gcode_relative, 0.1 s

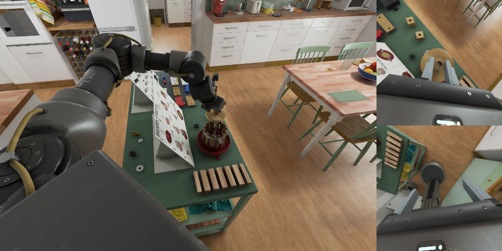R 322 -216 494, 0 0 -100, 0 -100 0, 110. L 635 299 255, 59 -4 -81, -6 -100 0, 25. Base. Head 38 46. Camera 113 50 734, 54 43 -72, 62 -78 0

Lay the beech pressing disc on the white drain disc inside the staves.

T2 G91 G1 X-0.3 Y-1.4 Z-3.4 A0.0 B0.0 C0.0 S0.3
